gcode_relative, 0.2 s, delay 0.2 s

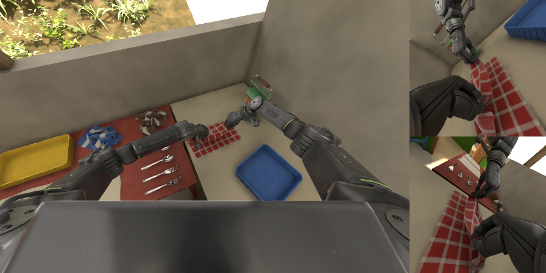R 562 -149 890, 6 4 -100, -1 100 3, 0, tips 14 39 101, 19 50 105, 5 48 104, -9 36 47, -18 35 43. L 490 11 891, 6 3 -100, -67 74 -2, 0, tips 14 -37 102, 20 -49 105, 5 -48 104, -9 -36 47, -18 -35 43. Base. Head 0 60. Camera 121 0 1542, 50 0 -87, 0 -100 0

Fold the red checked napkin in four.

T1 G91 G1 X-8.8 Y-4.7 Z-10.3 A-0.6 B1.0 C2.1 S0.0
T2 G91 G1 X-8.8 Y-4.2 Z-11.0 A-0.1 B0.9 C-0.6 S0.0
